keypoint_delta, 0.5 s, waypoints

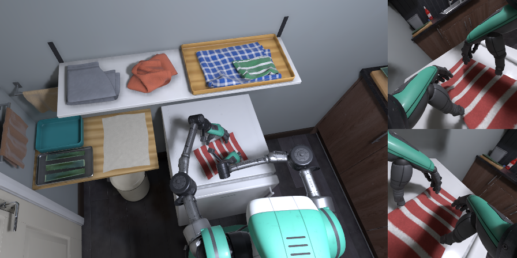R 225 1305 516, -11 97 22, 78 -5 63, 83, tips 15 -2 125, 21 96 126, 4 97 126, -13 97 122, -27 94 107. L 176 1299 614, 7 98 -16, -99 5 -14, 84, tips 15 3 125, 21 -96 125, 4 -97 126, -13 -97 122, -28 -96 107. Base. Camera 1360, 4 88 47, 100 -4 0

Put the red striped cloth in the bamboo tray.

R499519501t500500500i500500500m500500500r500500500l499504498 L503525500495501500504501502t500500500i500499501m500500500r500500500l500498500 B500500500
